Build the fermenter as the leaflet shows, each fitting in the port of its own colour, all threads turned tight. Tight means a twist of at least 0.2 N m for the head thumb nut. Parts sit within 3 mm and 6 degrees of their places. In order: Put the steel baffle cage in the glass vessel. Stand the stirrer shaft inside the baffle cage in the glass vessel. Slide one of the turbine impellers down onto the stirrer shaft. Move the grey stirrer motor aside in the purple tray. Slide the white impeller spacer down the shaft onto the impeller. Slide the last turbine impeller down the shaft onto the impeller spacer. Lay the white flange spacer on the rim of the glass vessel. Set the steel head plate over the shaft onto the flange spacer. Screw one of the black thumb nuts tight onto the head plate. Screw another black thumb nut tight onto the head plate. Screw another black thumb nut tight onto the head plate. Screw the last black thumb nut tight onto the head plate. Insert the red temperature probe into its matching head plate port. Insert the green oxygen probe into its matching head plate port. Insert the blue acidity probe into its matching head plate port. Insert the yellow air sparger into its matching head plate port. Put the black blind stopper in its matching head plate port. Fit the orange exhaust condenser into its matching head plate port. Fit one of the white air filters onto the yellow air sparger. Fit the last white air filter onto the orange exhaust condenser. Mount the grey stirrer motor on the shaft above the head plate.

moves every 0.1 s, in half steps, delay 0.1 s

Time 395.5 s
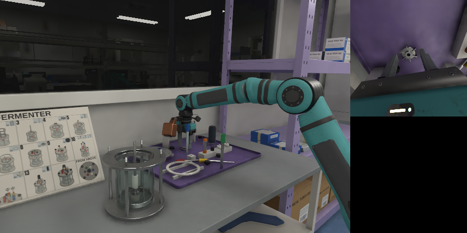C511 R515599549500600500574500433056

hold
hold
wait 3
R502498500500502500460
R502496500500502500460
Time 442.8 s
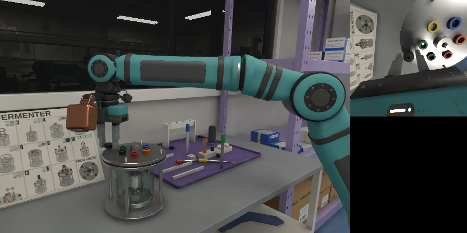C511 R453558422499600500598501480034

R502498500500358500500
R502498500502358500500
R502496500502358500500
R502496500502374500500
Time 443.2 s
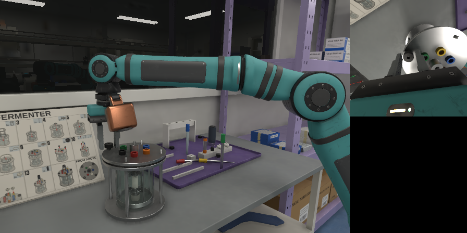C511 R453558422499600500582501557034

R502496500502408498500
R502496500500450498466
R504496500500486500500
R504496500500526500500
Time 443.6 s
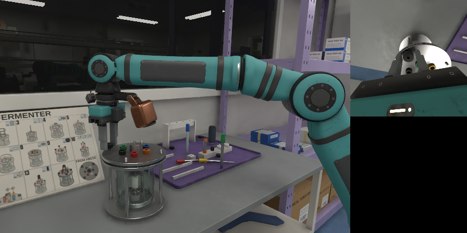C511 R452558422500600500538500593033

R504498500500574500500
R504498500500614500500
R504498500500636500500
R504498500500646500500
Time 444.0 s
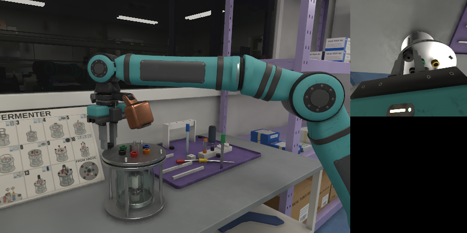C511 R452558422500600500563500578023

R504498500500648500500
R504498500498648500500
R504498500498646500500
R504498500498646502500
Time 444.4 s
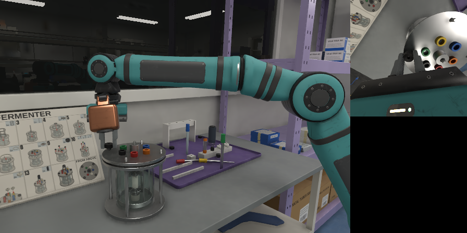C511 R453558422500600500600500506023

R504498500500648502500
R502498500500648500500
R502498500500648500500
R502498500500648502500
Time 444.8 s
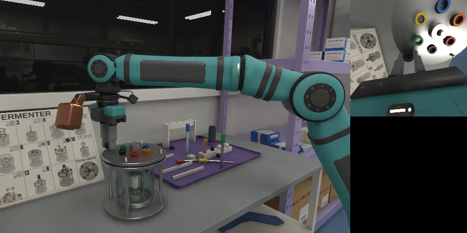C511 R453558422500600500572500431023

R502498500500648502500
R502498500500646502500
R502498500500646502500
R502498500500646502500
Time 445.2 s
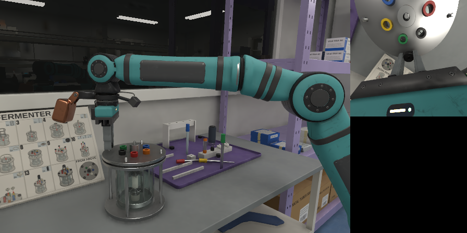C511 R453558422500600500497500400023

R502498500500648502500
R502498500500648502500
R502498502500648502500
R502498502500648502500
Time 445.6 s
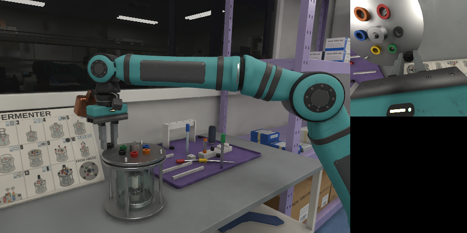C511 R453558421500600500424500435023

R502498502500648500500
R502498502500648500500
R502498502500646500500
R504498502500646500500
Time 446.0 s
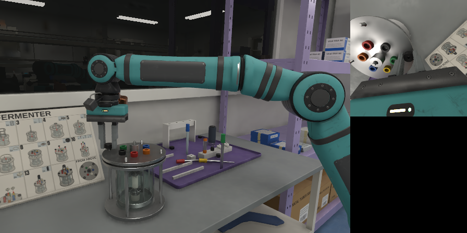C511 R453558421500600500401500513023

R504498502500646500500
R504498502500648500500
R504498502500648500500
R504498502500628500500
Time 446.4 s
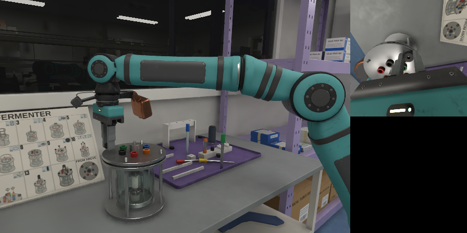C511 R452558421499600500442499582023

R504498500500584500500
hold
hold
hold
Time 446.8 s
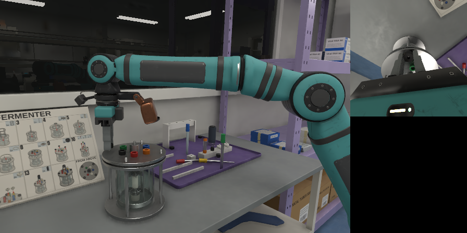C511 R452558422499600501495499600023

hold
R502496500
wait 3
R504496500500492500511
R504496500500478500500
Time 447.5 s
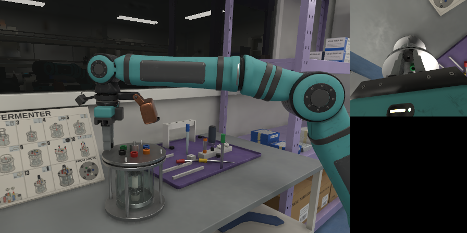C511 R452558422500600500496499600023

R504496500500440500500
R504496500500400500500
R504496500500370500500
R504496500500358500500
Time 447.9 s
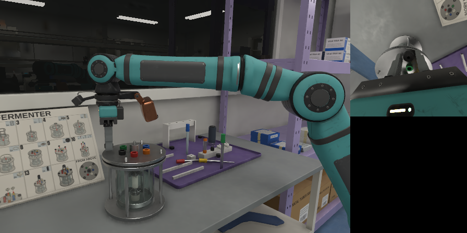C511 R453558422500600500461500592034

R502496500500354500500
R502498500502352500500
R502498500502352502500
R504498498502352502500
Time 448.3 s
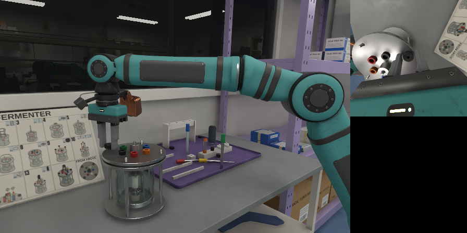C511 R452558422500600500406500534034

R504496500500352502500
R504496500500352500500
R502496500500352500500
R502496500500352500500
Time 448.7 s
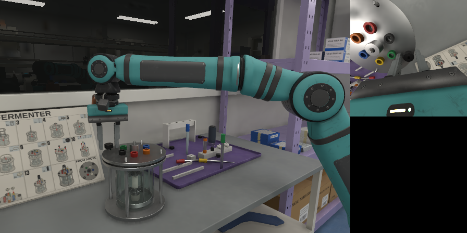C511 R453558422500600500412500453034

R504496500500352502500
R504496500500352502500
R504496500500352502500
R502496500500354500500
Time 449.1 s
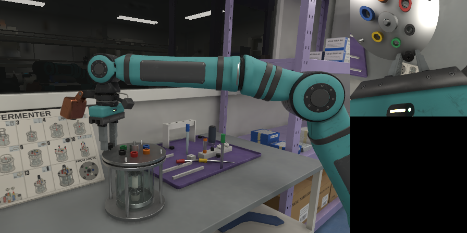C511 R453558422500600500476500403034

R502498500500354500500
R502498500500352500500
R504496500500352500500
R504496500500352500500
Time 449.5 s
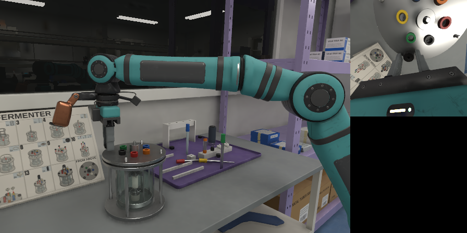C511 R453558422500600500556500417034

R502496500500352500500
R502496500500352500500
R502496500500352500500
R502496500500354500500
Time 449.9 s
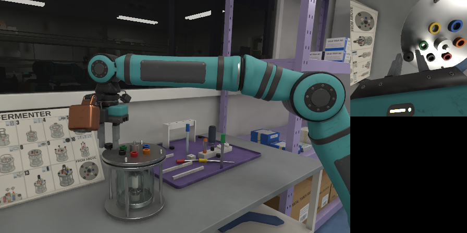C511 R453558422499600500599501486034

R502496500502354500500
R502498500502360500500
R504498500502390500500
R504498500500430498466
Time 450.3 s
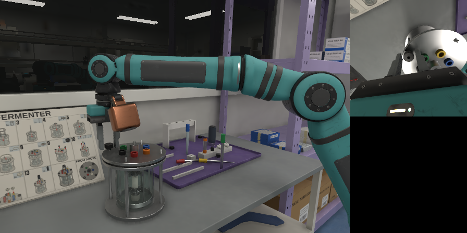C511 R453558422499600500579501562034

R504496500500472498500
R502496500500508500500
R502496500500554500500
R502496500500596500500
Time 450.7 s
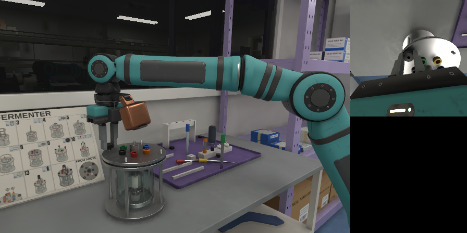C511 R453558422500600500568500574023

R502496500500624500500
R502496500500638500500
R502496500500642500500
R502496500500642502500
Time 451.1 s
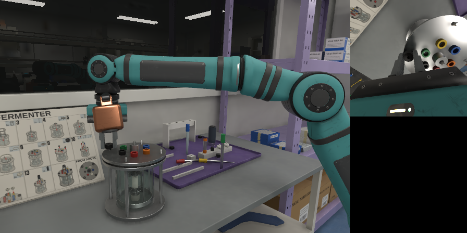C511 R453558422500600500599500515023

R504496500500642502500
R504496500500642502500
R504498500500642502500
R504498500500642502500
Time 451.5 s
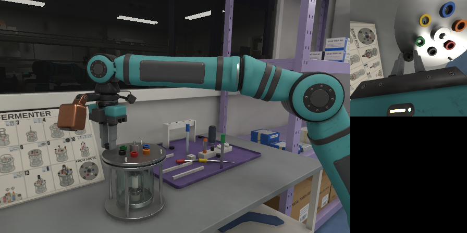C511 R453558422500600500579500439023

R504498500500642502500
R504498500500642502500
R504498500500642502500
R504498500500642500500
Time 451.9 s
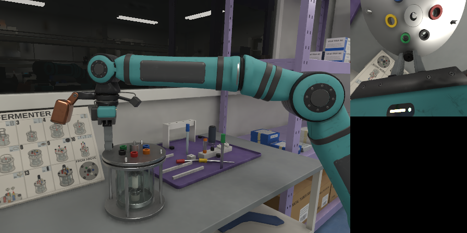C511 R453558422500600500511500401023

R504498500500642500500
R504498500500644500500
R504498500500644500500
R504498500500642502500
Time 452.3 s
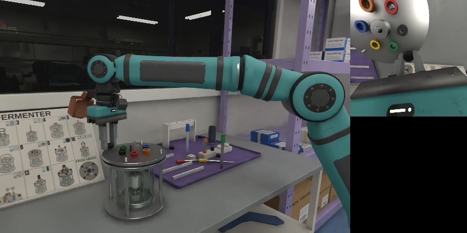C511 R453558422500600500436500423023

R504498500500642502500
R504498500500642502500
R504498500500642502500
R502498500500642502500
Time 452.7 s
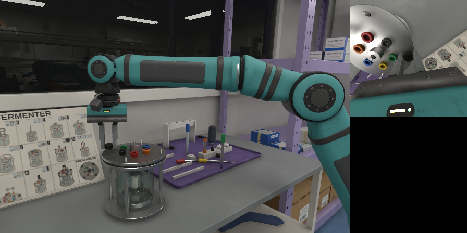C511 R453558422500600500400500493023

R502498500500642502500
R502498500500642502500
R502498500500642502500
R502498500500642502500
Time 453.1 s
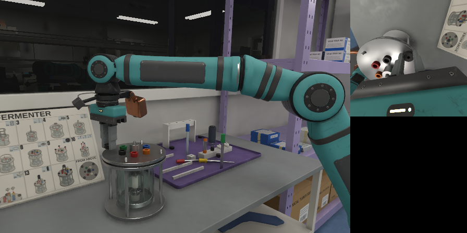C511 R453559422500600500425500567023

R502498500498642500500
R502498500498612500500
R502498500498568500500
hold
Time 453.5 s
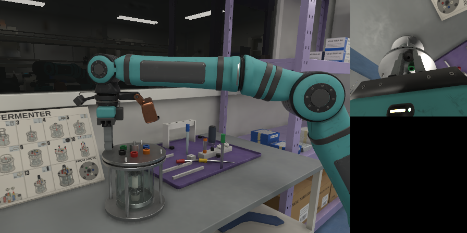C511 R453559422500600501488499599023

hold
hold
hold
R504496500500492502511
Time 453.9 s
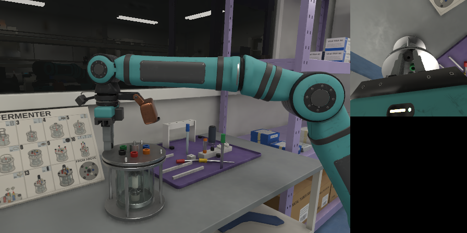C511 R453559422500600500496500600023

R504496500500478502500
R504496500500440500500
R504496500500400500500
R502496500500370500500
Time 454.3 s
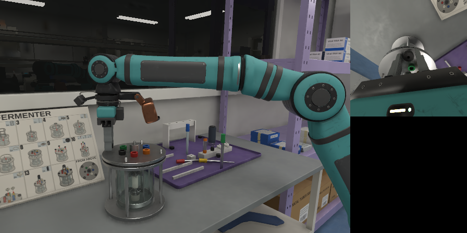C511 R453558422500600500477499597034

R502496500500358500500
R504496498500354500500
R504496498502352500500
R504496498502352500500
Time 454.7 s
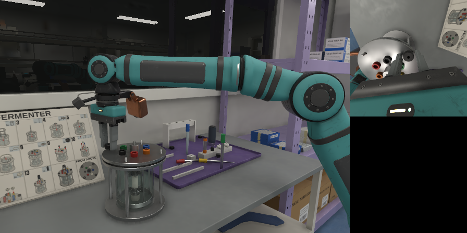C511 R453559422500600500415500553034

R502496500500352502500
R502496500500352502500
R502498500500352502500
R504496500502352502500
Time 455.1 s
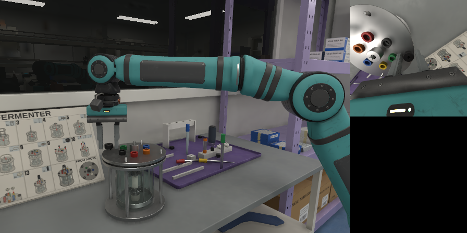C511 R453559422500600500404500472034

R504496500502352500500
R504496500500352500500
R502498500500352500500
R502498500500354500500
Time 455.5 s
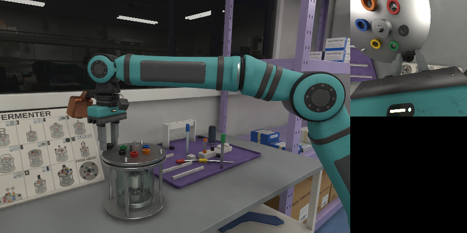C511 R453558421500600500457500410034

R502496500500354500500
R504496500500352500500
R504496500500352500500
R504496500500352500500
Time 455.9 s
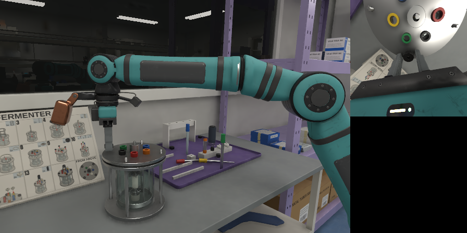C511 R453559421500600501538501407034

R502496500500352500500
R502496500500352500500
R502498500500352500500
R502498500500354500500
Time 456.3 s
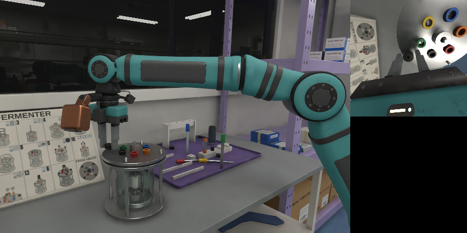C511 R453558421499600501594501466034

R502496500500354498500
R502496500500352498500
R502496500502358498500
R504496500500390500500
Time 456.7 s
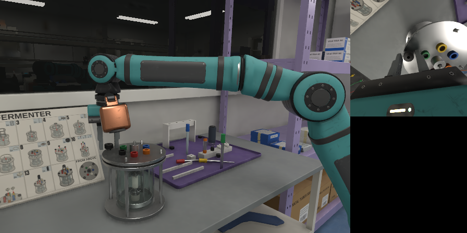C511 R453559422500600500589500546034

R504496500500432500466
R504496500500474500500
R502498500500508500500
R502498500500554500500
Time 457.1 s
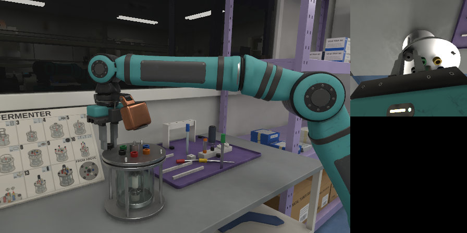C511 R453558421499600500565501576023

R502498500500596500500
R502498500500624500500
R504498500500638500500
R504498500500640500500
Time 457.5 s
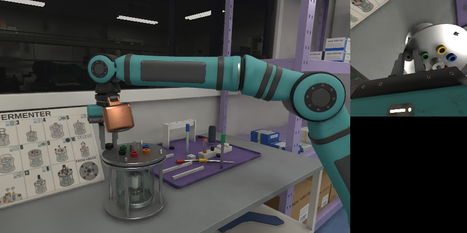C511 R453558421499600500594500534023

R504498500498642500500
R504498500498642500500
R504498500498642500500
R504498500498642500500
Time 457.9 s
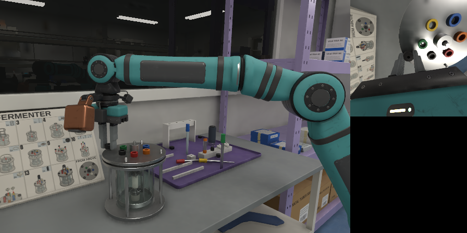C511 R453558421500600501590501456023

R504498500498642500500
R504498500498644502500
R504498500498644502500
R504498500498642502500
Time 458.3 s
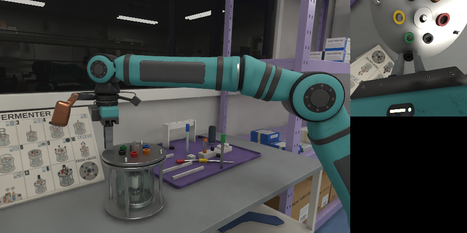C511 R452558422500600500531500405023

R504498500498642502500
R504498500498642500500
R504498500498642500500
R504498500498642500500
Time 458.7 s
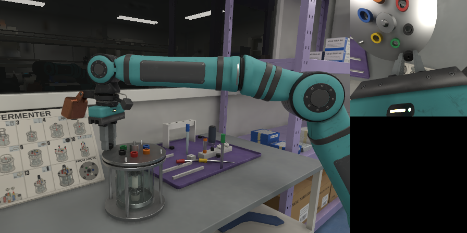C511 R452559422500600500453500412023

R504498500498642502500
R504498500500644502500
R504498500500644502500
R504498498500644500500
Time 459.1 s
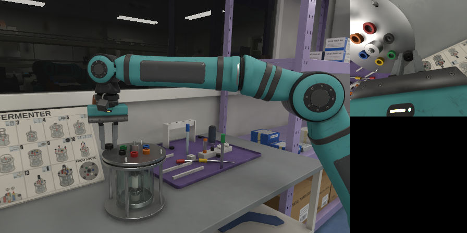C511 R453559422500600500404500473023

R504498498500642500500
R504498498500642502500
R504498500500642502500
R504498500500642500500
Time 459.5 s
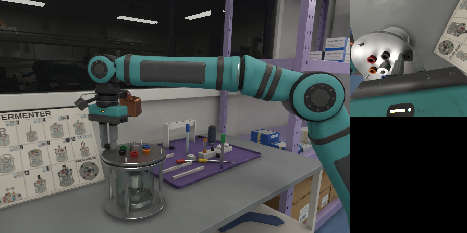C511 R453559422500600500414500551023

R504498500498642500500
R502498500498642502500
R502498500500610502500
R502498500500568500500
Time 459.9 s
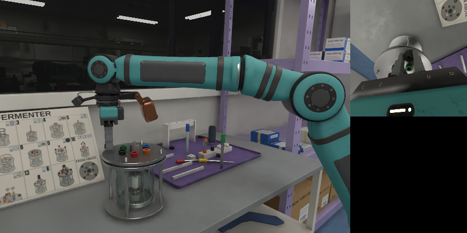C511 R453559422500600500476500597023

hold
hold
hold
hold
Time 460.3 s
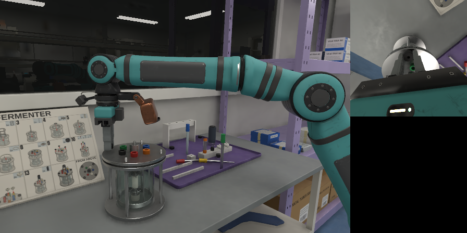C511 R453559422500600500496500600023

R504498500500492502511
R504498500500478502500
R504498500500440500500
R504496500500404500500
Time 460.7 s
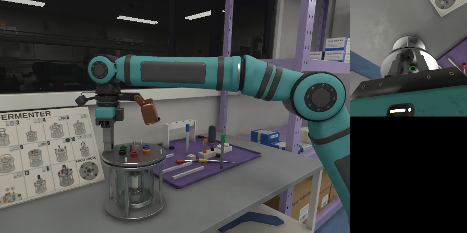C511 R453559422499600500490500599034

R502496500500376500500
R502496500500364500500
R502496498502358500500
R504496498502358500500
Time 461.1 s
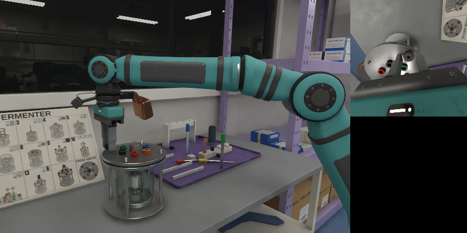C511 R453559422500600500430500571034

R504496498502358502500
R504496500500358502500
R504496500500358500500
R502498500500358500500
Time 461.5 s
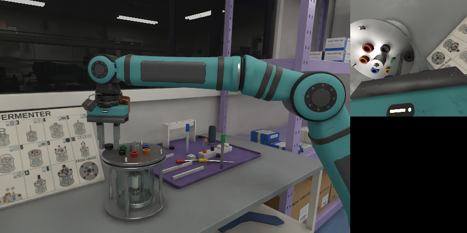C511 R453559421500600500400500499034

R502498500500358500500
R502496500500358502500
R504496500500358502500
R504496500500358502500
